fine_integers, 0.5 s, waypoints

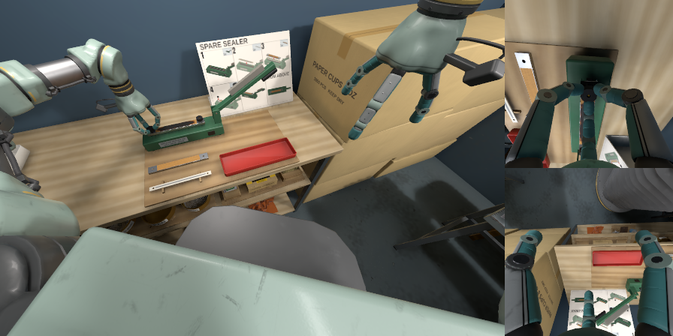R 423 -159 329, 0 0 -100, 0 100 0, 142, tips 0 -82 147, 71 41 147, -71 41 147. L 495 505 96, 0 0 -100, 42 91 0, 19, tips 0 17 146, 15 -8 145, -16 -9 145. Base. Camera 96 17 543, 55 12 -83, 21 -98 0
42305,-15920,32928,6,-31394,22,14210,0,-8182,14668,7068,4080,14675,-7070,4080,14674,49454,50498,9564,6748,30667,30,1873,0,1684,14598,1500,-848,14540,-1565,-896,14541,0,0,0

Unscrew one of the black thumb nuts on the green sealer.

42302,-15935,32921,1,-31401,1,14210,0,-8180,14669,7067,4080,14675,-7068,4079,14675,49360,50344,9679,-12787,28714,43,422,0,-549,13369,-1226,515,12651,898,654,12834,2,1,0
